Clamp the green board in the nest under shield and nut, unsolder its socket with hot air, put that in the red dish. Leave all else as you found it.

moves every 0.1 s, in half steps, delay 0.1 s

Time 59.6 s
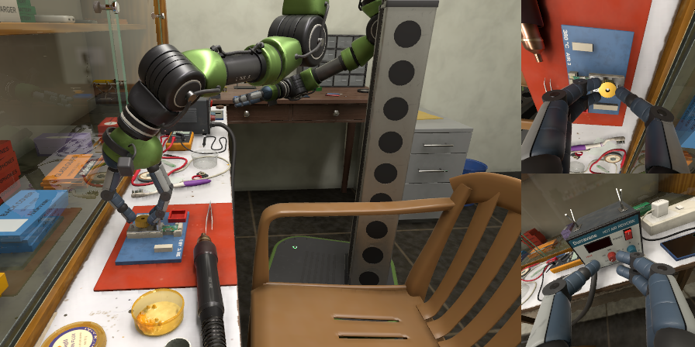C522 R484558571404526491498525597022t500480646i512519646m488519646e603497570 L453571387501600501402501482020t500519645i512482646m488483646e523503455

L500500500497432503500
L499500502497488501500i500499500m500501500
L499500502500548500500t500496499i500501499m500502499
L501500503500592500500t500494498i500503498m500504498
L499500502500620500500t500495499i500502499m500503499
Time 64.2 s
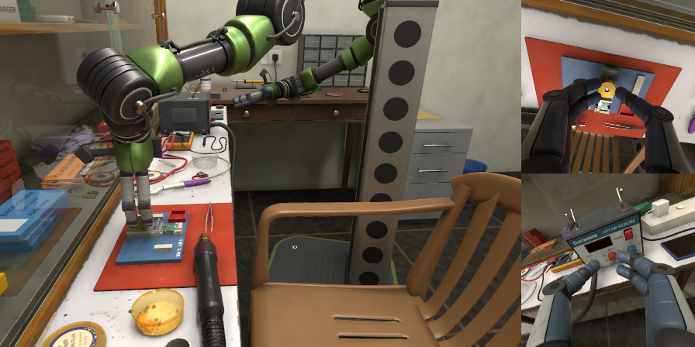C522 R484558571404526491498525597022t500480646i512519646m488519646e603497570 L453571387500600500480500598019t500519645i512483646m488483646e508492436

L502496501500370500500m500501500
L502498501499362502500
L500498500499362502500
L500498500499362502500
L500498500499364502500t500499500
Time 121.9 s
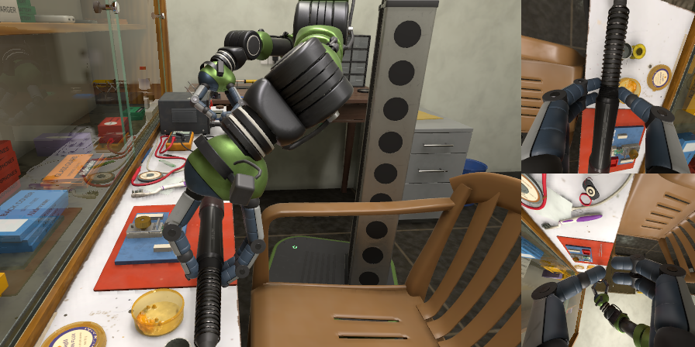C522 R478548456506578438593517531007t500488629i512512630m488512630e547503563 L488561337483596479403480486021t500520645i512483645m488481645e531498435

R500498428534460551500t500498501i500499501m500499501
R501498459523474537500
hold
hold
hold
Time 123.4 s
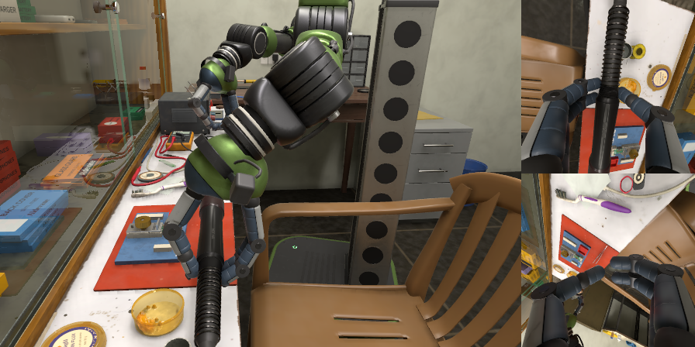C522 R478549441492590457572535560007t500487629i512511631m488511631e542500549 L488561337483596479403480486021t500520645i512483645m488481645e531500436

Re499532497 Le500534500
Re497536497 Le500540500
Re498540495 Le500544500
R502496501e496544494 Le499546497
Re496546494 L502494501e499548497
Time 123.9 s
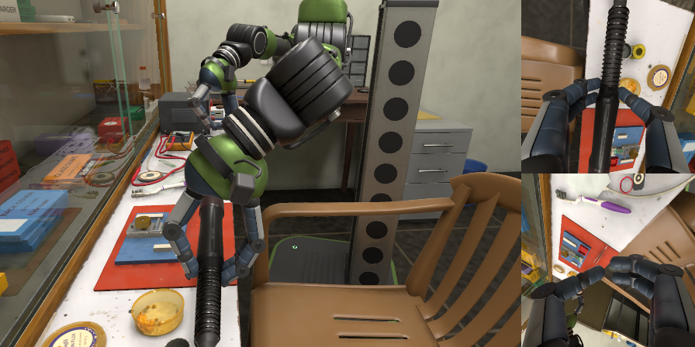C522 R478549442492590457572535560007t500487629i512511631m488511631e542508549 L488561337483596479403479486021t500520645i512483645m488481645e531508437

Re495548491 Le500550496
Re495548491 Le498550495
Re493548490 Le499550493
Re494548489 Le499550493
Re494548489 Le498550490
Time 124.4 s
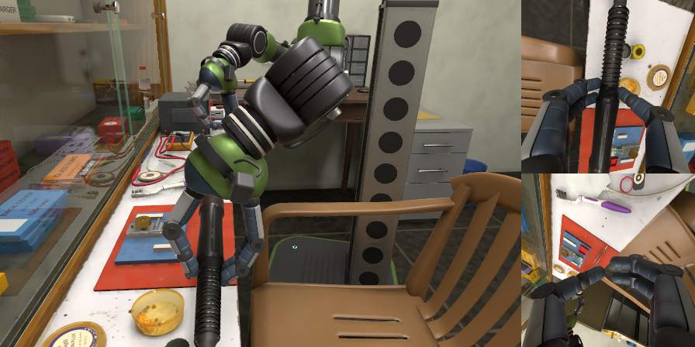C522 R478548441492590457572535560007t500487629i512511631m488511631e541518548 L488561337483596479403479486021t500520645i512483645m488481645e531518436

Re492548488 Le498550490
Re492546488 Le497550488
Re491546485 Le497548488
Re491544485 Le498548486
Re490544484 Le498546486
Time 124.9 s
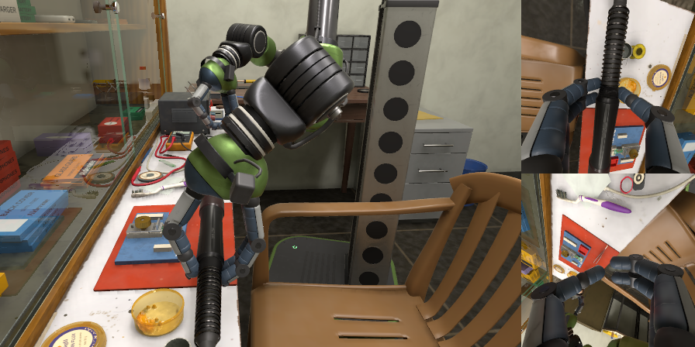C522 R478548441492590457572535560007t500487629i512511631m488511631e540528546 L488561337483596479403480486021t500520645i512483645m488481645e531529435

R502498501e490544484 Le496546485
Re490544482 Le497546483
Re489544482 Le497546483
Re489542482 Le496546480
Re489542482 L502496501e496544480
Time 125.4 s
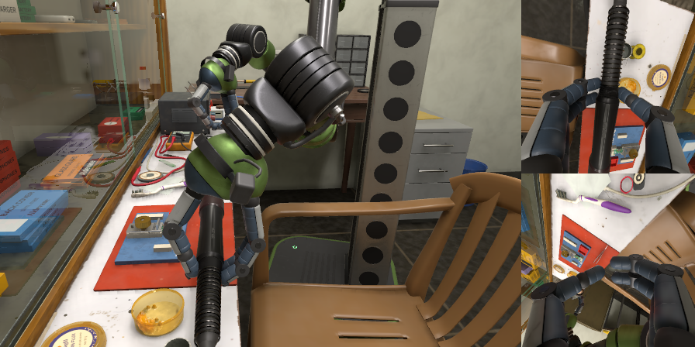C522 R478549441492590457572535560007t500487629i512511631m488511631e538537544 L488561337483596479403480486021t500520645i512483645m488481645e530539432

Re489540482 Le496544480
Re488538479 Le496542480
Re489534482 Le496536480
R504500502e490528484 Le497530483
Re491522485 Le498526486
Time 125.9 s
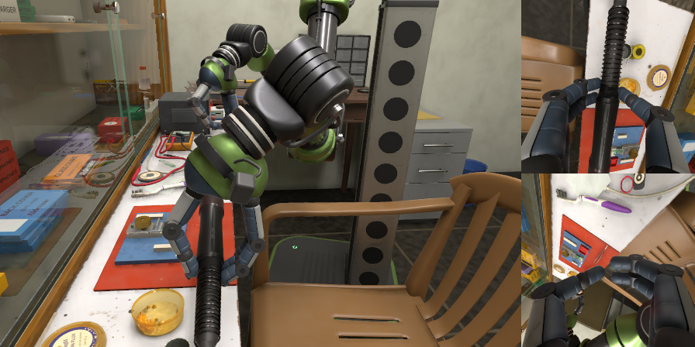C522 R478548441492590457572535560007t500487629i512511631m488511631e536546540 L488561337483596479403479486021t500520645i512483645m488481645e530548428

Re492520488 L502498501e497522488
Le498518490
R501500503
Re494508493 Le499510493
hold
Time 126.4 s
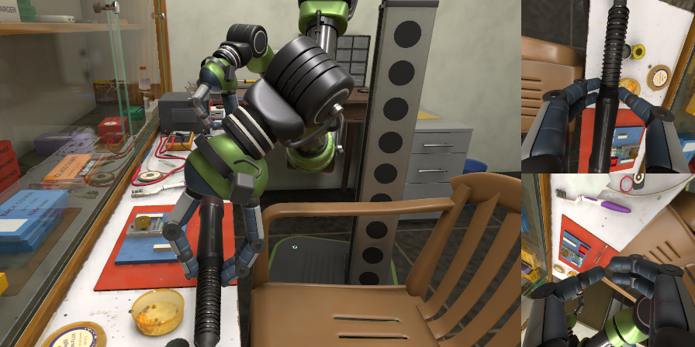C522 R478549441492590457572535560007t500487629i512511631m488511631e534550538 L488561337483596479403480486021t500520645i512483645m488481645e529552426

hold
hold
hold
L501498503
R501500503
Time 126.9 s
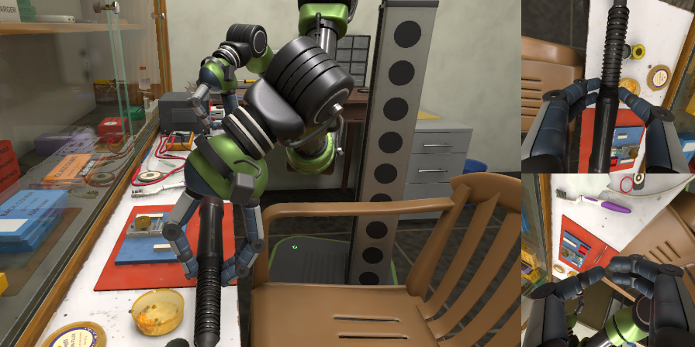C522 R478548441492590457572535560007t500487629i512511631m488511631e534551538 L488561337483596479403479486021t500520645i512483645m488481645e529553425

L498498505 B500500501
R498500505500502500500 L493496506 B500500503
R497500507 L490496507498502499500 B500500504
R496498509 L488496508 B500500505
R495498511500502500500 L484496510498504499500 B500500506
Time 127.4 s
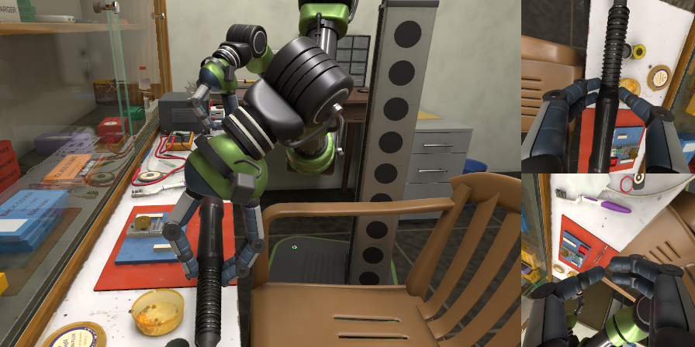C522 R478549441492590457572535560007t500487629i512511631m488511631e534551538 L488561337483596479403480485021t500520645i512483645m488481645e529553425

R492498512500504500500 L479498512499504502500 B500500508
R489500515 L476498513499506502500 B500500509
R488498517500506500500 L472498514 B499500509
R487498518500506500500 L468496516500506500500 B499500510
R486498520500506500500 L466496517500506500500 B500500511
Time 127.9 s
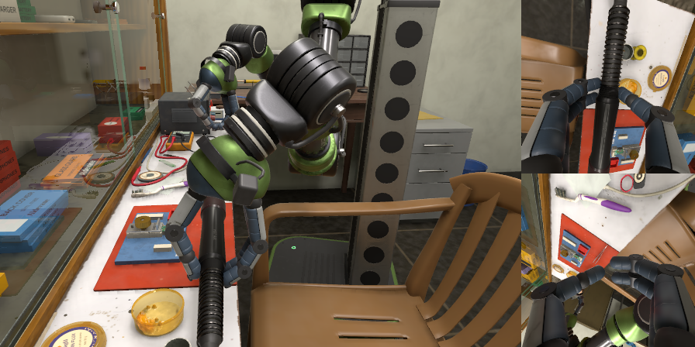C522 R478549441493590457572535561007t500487629i512511631m488511631e533552537 L489561337483596479403479486021t500520645i512483645m488481645e531554425

R484500521500506500500 L462496520500506500500 B500500513
R482500525500506500500 L457496522498506499500 B500500514
R481500527500508500500 L454496523497508501500 B499500515
R481498527499508502500 L452496524499508502500 B500500516
R479498528499508502500 L451496526499508502500 B499500516
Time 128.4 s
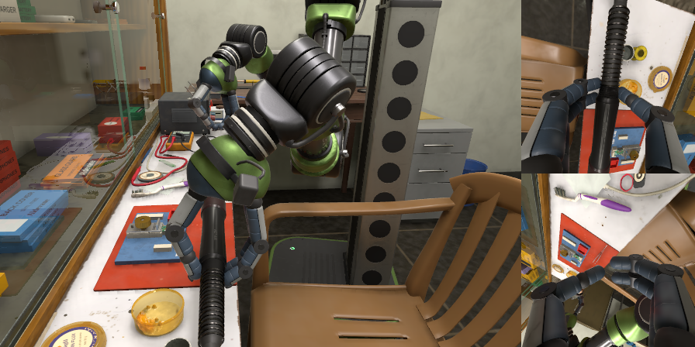C522 R478549441493590457572535561007t500487629i512511631m488511631e532552537 L489561337483596479403480485021t500520645i512483645m488481645e532554424

R476498529500508500500 L446496526500508500500 B500500517
R475498530500508500500 L444496527498510499500 B499500518
R474498532500510500500 L441496528500510500500 B500500520
R473498534500510500500 L438496531500510500500 B499500520
R473498536500510500500 L437496533499510502500 B499500521
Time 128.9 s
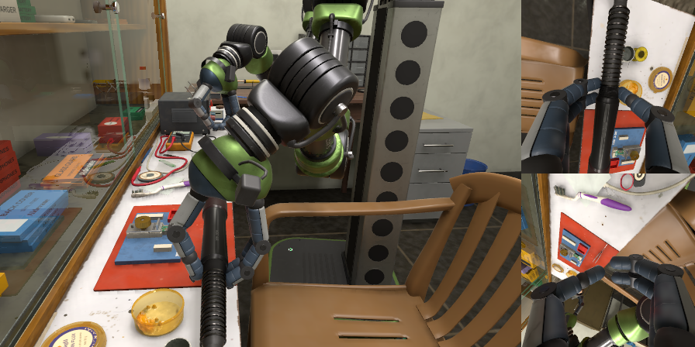C522 R478549441493590457571535561007t500487629i512511631m488511631e531554537 L490561336483596479403480485021t500520645i512483645m488481645e535554423

R472498538500510500500 L432496533499510502500 B499500521
R470498537500510500500 L431496535499510502500m500524491 B500500522
R469500539500512500500 L427496535498512499500 B500500522
R467500538500512500500 L426496537498512499500 B499500523
R468498540499512502500 L426496537498512499500 B499500524
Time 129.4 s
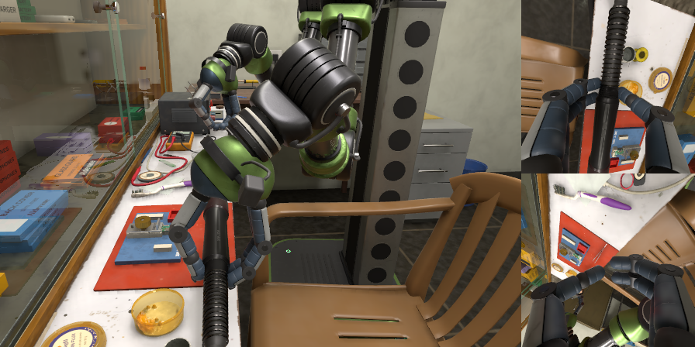C522 R479549440493590457571535561007t500487629i512511631m488511631e528555537 L490561336483596479403479485021t500519645i512483645m488481645e537555422

R467498542501512503500 L426494537499512502500 B499500525
R467498542502512501500 L423496538499512502500 B500500525
R465498543500512500500 L419496538499512502500 B499500525
R463498542500512500500 L418496540500512500500 B499500525
R464500545500512500500 L418496540500514500500 B499500526
